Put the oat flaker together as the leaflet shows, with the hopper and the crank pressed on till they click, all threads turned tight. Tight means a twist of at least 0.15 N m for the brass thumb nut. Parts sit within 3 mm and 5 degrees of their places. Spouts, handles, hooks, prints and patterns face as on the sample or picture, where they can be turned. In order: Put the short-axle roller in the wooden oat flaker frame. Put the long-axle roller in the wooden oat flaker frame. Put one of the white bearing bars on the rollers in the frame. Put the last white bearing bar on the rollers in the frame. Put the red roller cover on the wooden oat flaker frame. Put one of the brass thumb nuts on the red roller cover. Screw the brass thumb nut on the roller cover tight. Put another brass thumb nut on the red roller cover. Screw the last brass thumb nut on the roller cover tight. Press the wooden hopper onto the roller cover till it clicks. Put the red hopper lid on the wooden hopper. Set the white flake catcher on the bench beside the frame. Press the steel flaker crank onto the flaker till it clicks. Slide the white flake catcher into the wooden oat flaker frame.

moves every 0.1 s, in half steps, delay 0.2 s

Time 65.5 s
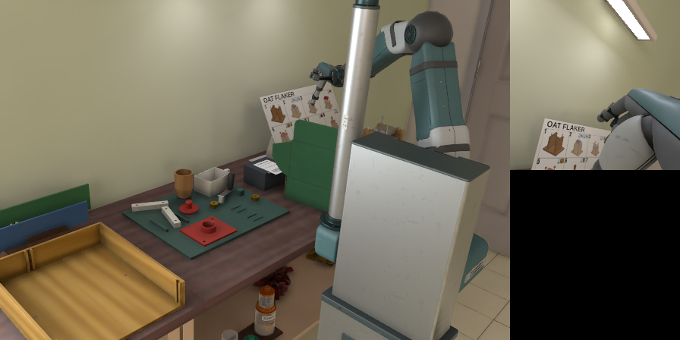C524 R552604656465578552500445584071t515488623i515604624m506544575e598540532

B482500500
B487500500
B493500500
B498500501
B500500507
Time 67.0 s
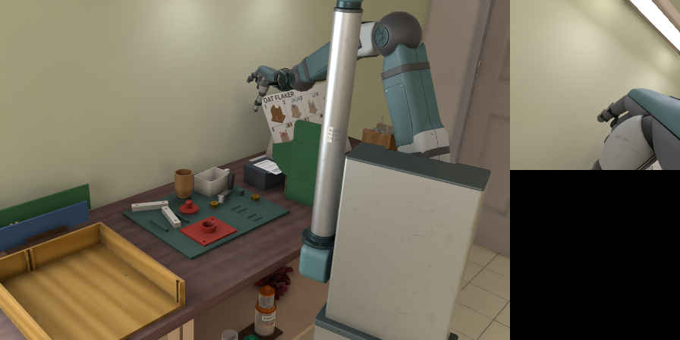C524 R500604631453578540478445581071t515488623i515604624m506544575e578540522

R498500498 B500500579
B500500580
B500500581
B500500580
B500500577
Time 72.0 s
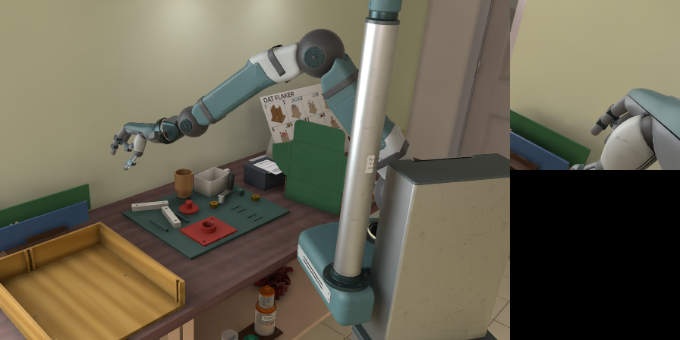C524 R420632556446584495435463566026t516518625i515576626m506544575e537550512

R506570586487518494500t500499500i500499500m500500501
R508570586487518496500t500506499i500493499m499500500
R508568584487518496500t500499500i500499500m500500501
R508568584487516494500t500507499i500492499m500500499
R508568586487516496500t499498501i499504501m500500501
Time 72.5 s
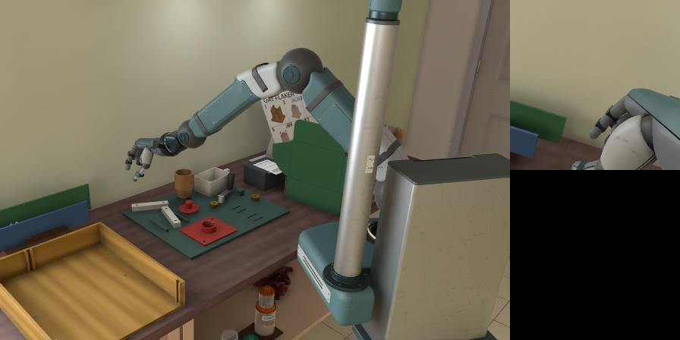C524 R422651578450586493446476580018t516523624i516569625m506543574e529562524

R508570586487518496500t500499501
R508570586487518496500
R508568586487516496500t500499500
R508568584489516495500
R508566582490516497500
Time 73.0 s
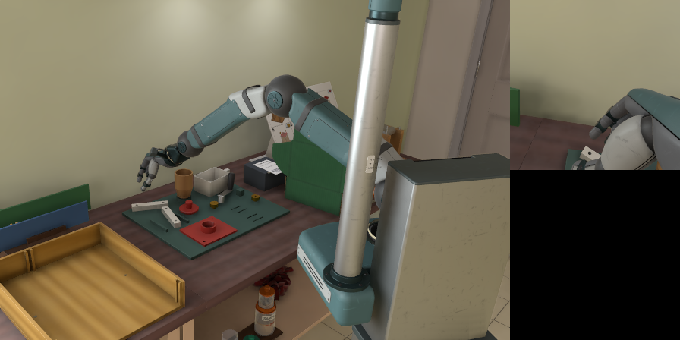C524 R423670601454588489459489590020t515522625i515572626m506543574e523580537

R508556569490514497500
R506542552492510499500
R504526534496508500500
R505516522498504500500
hold
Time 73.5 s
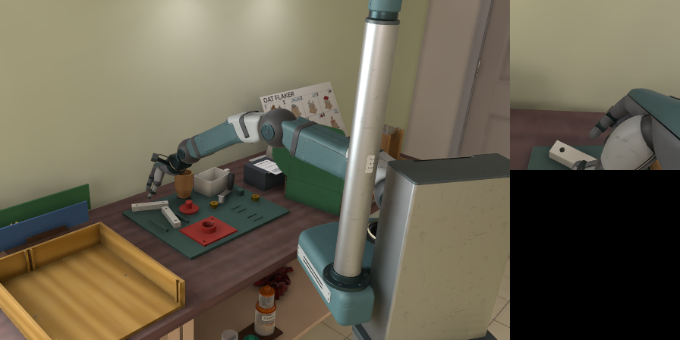C524 R425685618455588486470499595021t515522624i515572626m506543574e521602546

hold
hold
hold
R500522502
R500540500
R500544500
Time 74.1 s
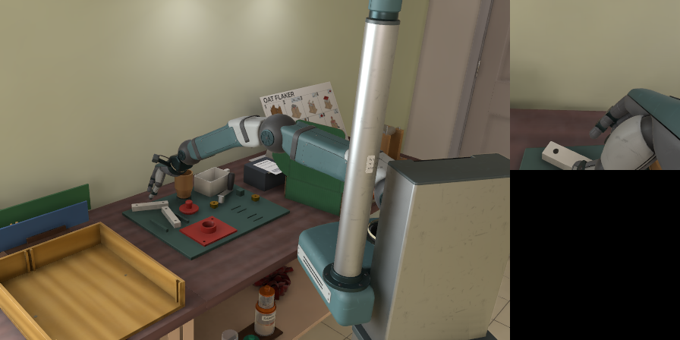C524 R425687620455588487471500596021t515522624i515572626m506543574e521608548

R500536500
R500526500
R500514500
R500506500
hold
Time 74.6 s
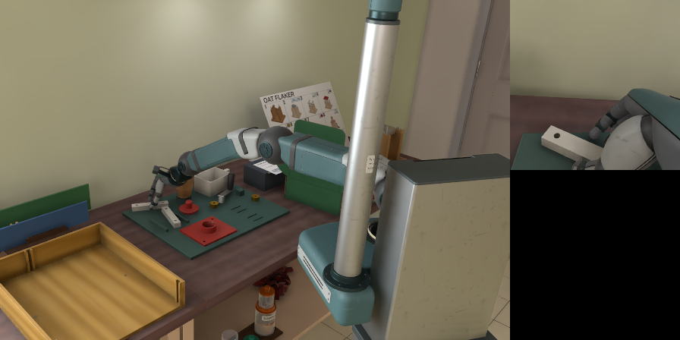C524 R425696620455588486471500596021t515522624i515572626m506543574e521615548

hold
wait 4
Rt500512500i501487500
hold
Rt500512500i501487500
Rt500500499i500497499
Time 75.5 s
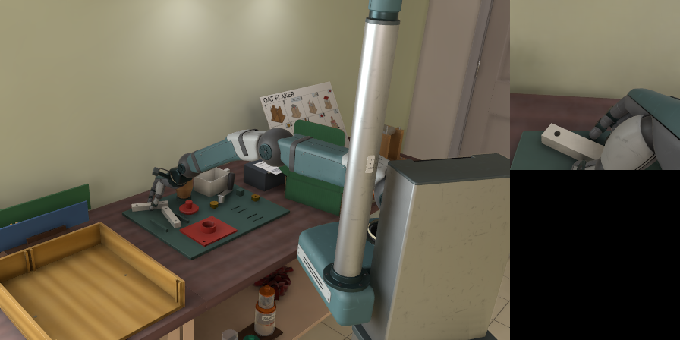C524 R425697620455588487471500596018t515524624i515570626m506543574e521616548

R500500498t501503498i501493497m500500499
Rt501508497i501490496m500500497
Rt501511497i501489497
Rt501512497i501491497m500500497
Rm500500497
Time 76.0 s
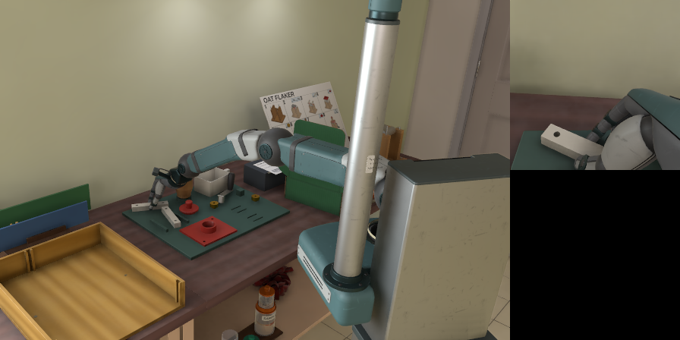C524 R425697620455588486471500596008t515528624i516561625m506544573e521616548

Rm500500497
Rm500500497
hold
Rm500500497
R500486500
R500462500m500500497
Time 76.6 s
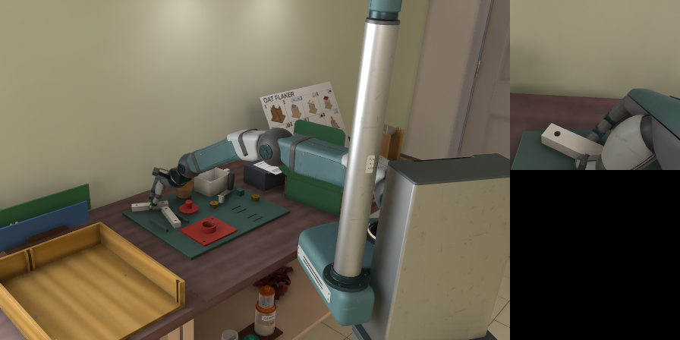C524 R425697620455588486471500596008t515529624i515561625m506544568e521616548

R497442492
R489430477500496500500m500500497
R477424460500494498500
R469422445500492498500
R464422436500490500500
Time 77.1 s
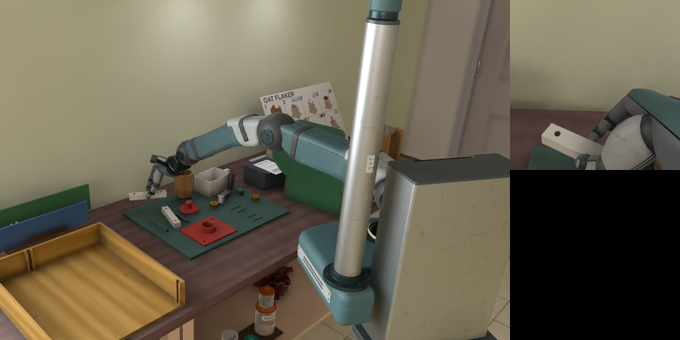C524 R423684617455588486469499595008t515530624i515561625m506544564e521605546

R462422434500490500500
R461424432500490500500
R461424432500490500500
R464422434500490498500
R462422434500488498500
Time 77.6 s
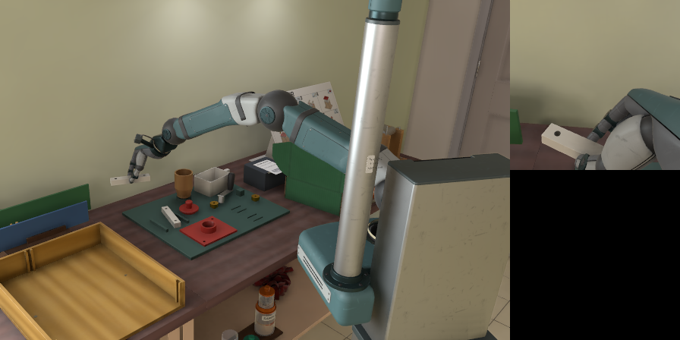C524 R412661598456588481460499591008t515530624i515561625m506544563e519587536

R461424432500490500500
R461424432500490500500
R466430440500490500500
R474446453500492500500
R482462466
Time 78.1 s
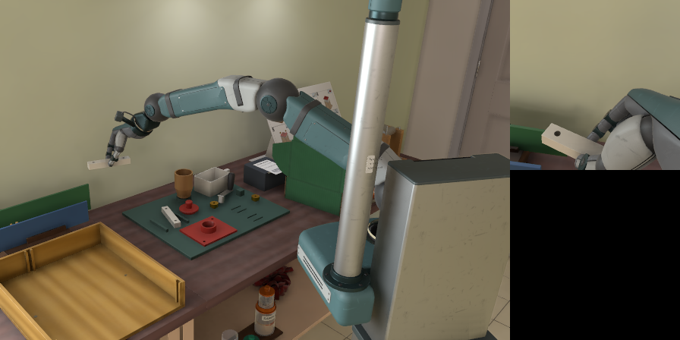C524 R404642582459588477451500587008t515530624i515561625m506544563e518580529

R487476477500496500500
R492486487500498500500
hold
hold
hold
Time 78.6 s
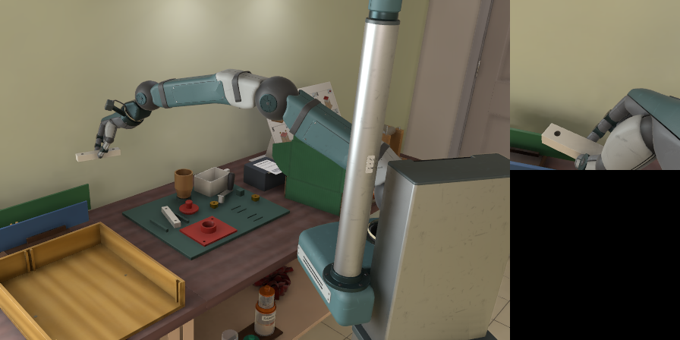C524 R400635575460588476448500585008t515530624i515561625m506544563e517578526

B500500498
B500500491
B500500481
B500500470
R502500502 B500500460
R502500502 B500500452
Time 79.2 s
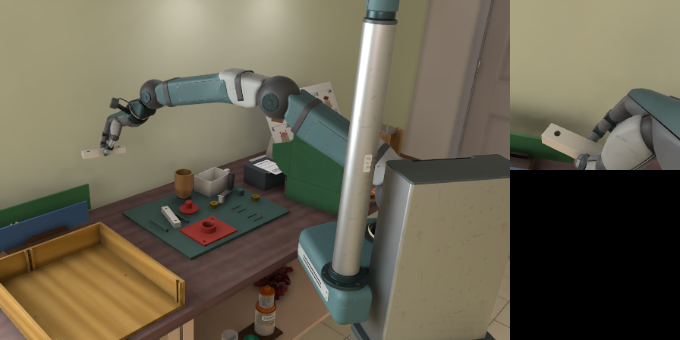C524 R404635582459588477451500587008t515530624i515561625m506544563e519578528

R502498502 B500500445
R502498502 B500500437
B500500431
B500500427
B500500424
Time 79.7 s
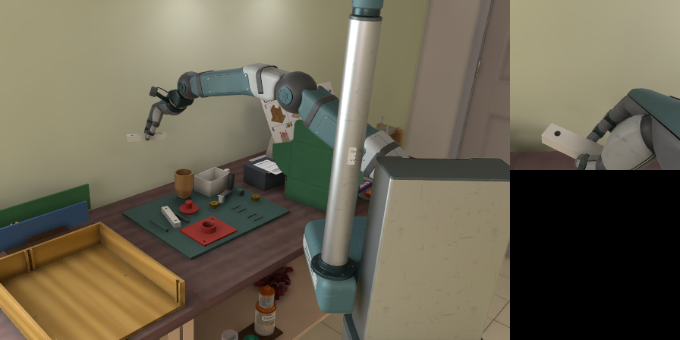C524 R429635618455588486470500596008t515530624i515561625m506544563e529578540

R502498500 B500500421
B500500420
B500500420
B500500422
R500500500 B500500426
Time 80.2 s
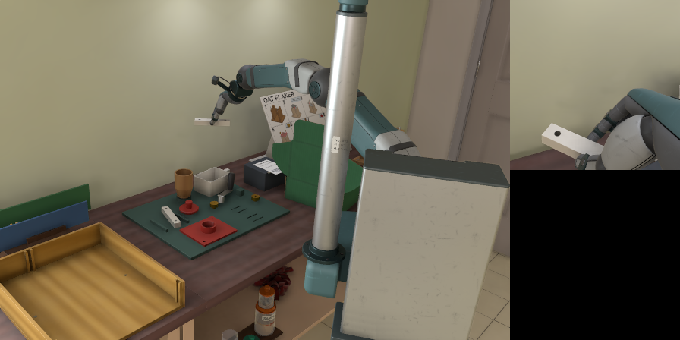C524 R483635662453588501503500600008t515530624i515561625m506544563e555578557

B500500430
B500500436
B500500442
R500498498 B500500450
B500500459
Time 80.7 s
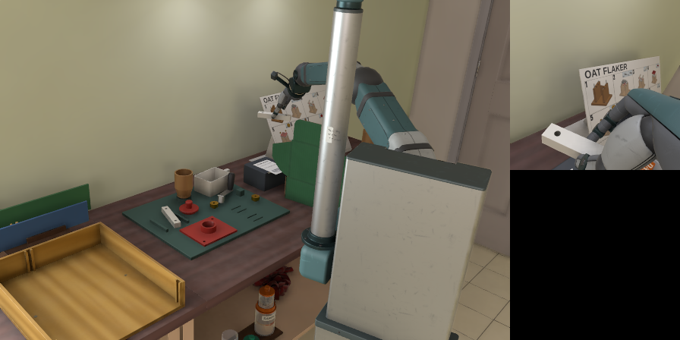C524 R530635682454588512526500597008t515530624i515561625m506544563e573578562

B500500468
R498500500 B500500478
B500500488
R498500498 B502500496
B508500497
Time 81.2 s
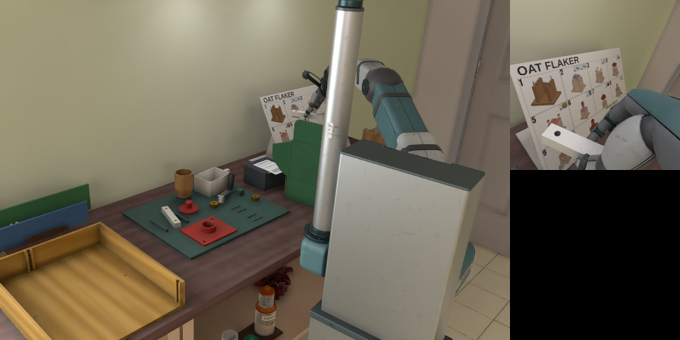C524 R556635688456588518538500592008t515530624i515561625m506544563e586578564

B517500495
R504500503 B527500492
B537500490
B545499487
B552499484
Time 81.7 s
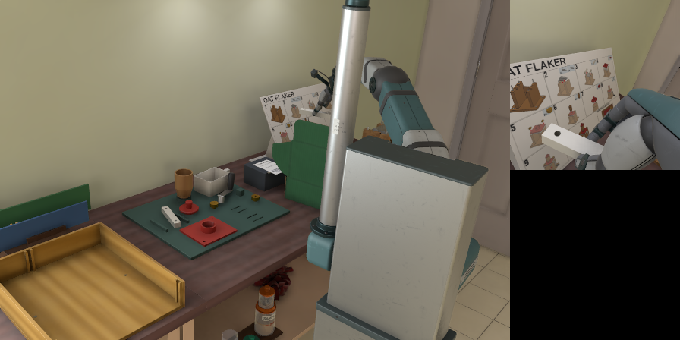C524 R568635697457588519540500591008t515530624i515561625m506544563e595578573

B558499484
B563499483
B566499481
B568499480
B568499480
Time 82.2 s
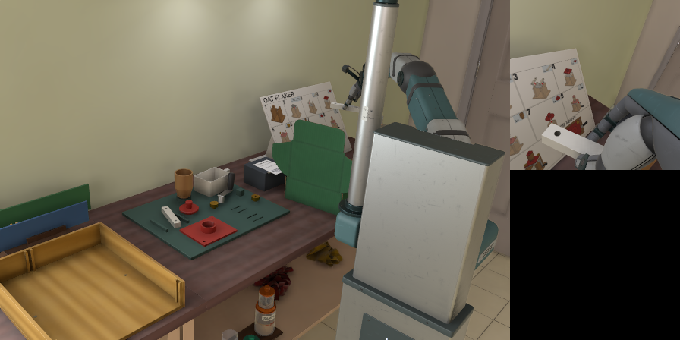C524 R603635723458588522546500589008t515530624i515561625m506544563e622578597

R502500500 B567499480
B565499481
R498498498 B562499482
B556499484
B549499486
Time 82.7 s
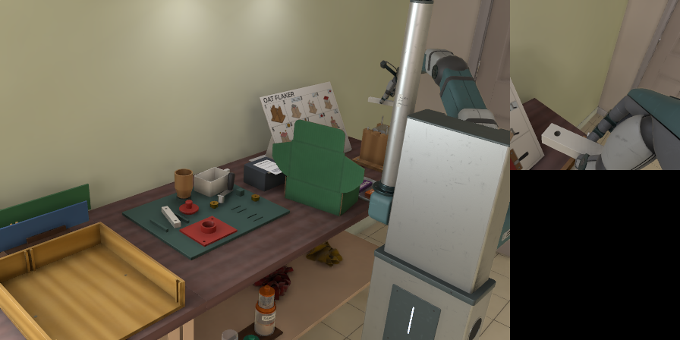C524 R644635749460588525553500585008t515530624i515561625m506544563e653578622

B542499488
B534499491
B525500494
B515500497
hold
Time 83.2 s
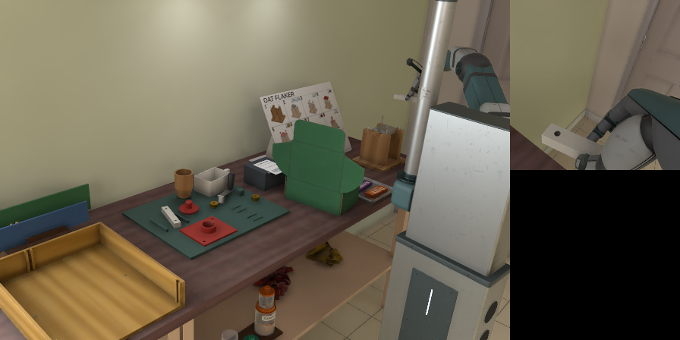C524 R669635762461588527556500583008t515530624i515561625m506544563e671578634

Rt500511497m500501500
hold
hold
R498504500
R477524497500496500500
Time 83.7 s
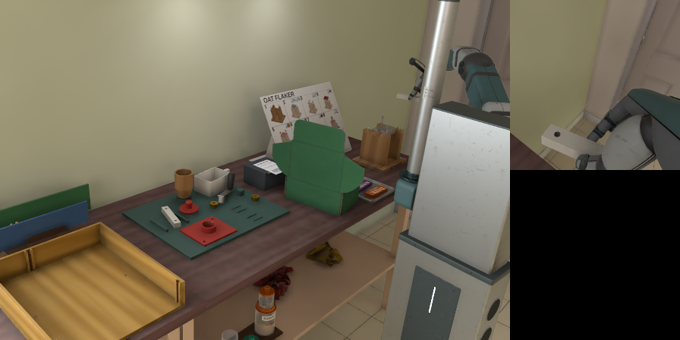C524 R671635763461588527556500583008t514530624i515561625m506545563e674578636

R455546493502494500500
R445556495502492500500
R447556494502492500500
R457546493502494500500
R465534494500494500500
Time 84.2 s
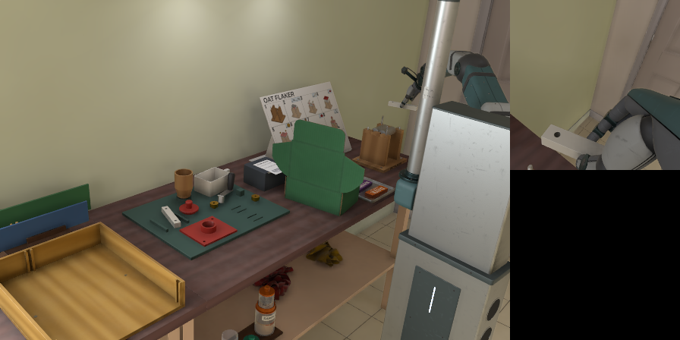C524 R662645763460588526552499585008t514530624i515561625m506545563e671579637

R477522497
R488512499
R494504499
hold
R500498500502500500500
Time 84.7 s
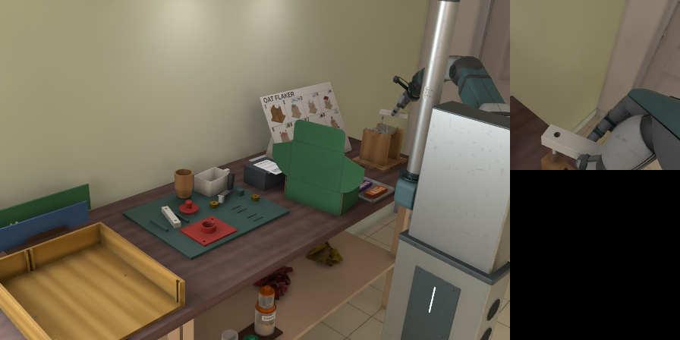C524 R655652762459588524550499587008t514530624i515561625m506545563e668582638

R500500500
hold
hold
R500500500496504502500
R500502498493506505500
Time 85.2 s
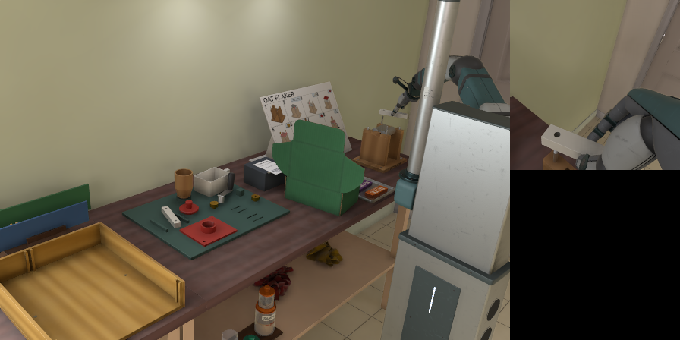C524 R655652762459588525549498587008t514530624i515561625m506545563e668581638

R500506500
R500506500498502502500
hold
hold
R502502498504498498500
